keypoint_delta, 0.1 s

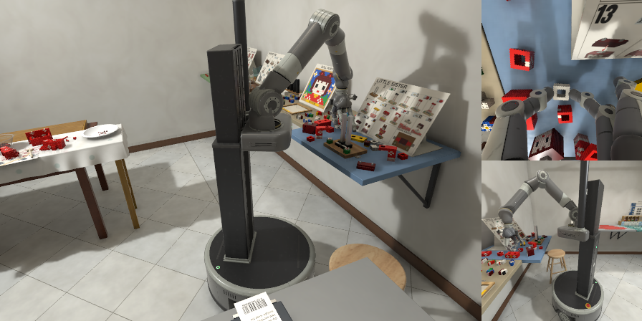R 508 615 1600, 0 100 0, 28 0 -96, 27, tips 0 -27 175, 30 102 174, 0 23 177, -30 99 175. Base. Camera 1427, -3 45 89, 100 7 0

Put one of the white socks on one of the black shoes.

R500487498504500487495500515t500505499i500497501m500493498r500500500 B500500500
